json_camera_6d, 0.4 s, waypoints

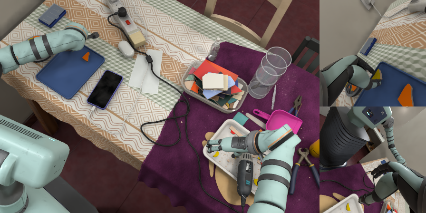R 185 136 1043, -16 35 92, -96 -26 -6, 61, tips 12 3 105, 18 76 105, 3 76 105. L -341 -227 1342, -6 44 90, 63 71 -31, 6, tips 13 -26 105, 13 -54 105, 6 -37 58. Base. Camera 1155, 7 -44 -90
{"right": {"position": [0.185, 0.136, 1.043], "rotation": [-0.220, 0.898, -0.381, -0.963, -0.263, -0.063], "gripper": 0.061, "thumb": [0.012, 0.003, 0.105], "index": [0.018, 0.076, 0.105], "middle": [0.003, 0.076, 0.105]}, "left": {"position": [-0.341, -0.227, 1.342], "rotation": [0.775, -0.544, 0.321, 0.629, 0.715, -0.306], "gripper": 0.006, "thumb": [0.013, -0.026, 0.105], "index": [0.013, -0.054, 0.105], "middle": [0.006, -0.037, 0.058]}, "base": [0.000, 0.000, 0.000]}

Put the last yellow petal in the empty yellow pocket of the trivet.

{"right": {"position": [0.185, 0.136, 1.043], "rotation": [-0.221, 0.898, -0.381, -0.963, -0.263, -0.063], "gripper": 0.061, "thumb": [0.012, 0.002, 0.105], "index": [0.018, 0.077, 0.105], "middle": [0.004, 0.076, 0.105]}, "left": {"position": [-0.340, -0.235, 1.326], "rotation": [0.775, -0.544, 0.322, 0.629, 0.715, -0.306], "gripper": 0.000, "thumb": [0.013, -0.031, 0.104], "index": [0.014, -0.049, 0.104], "middle": [0.006, -0.037, 0.058]}, "base": [0.000, 0.000, 0.000]}
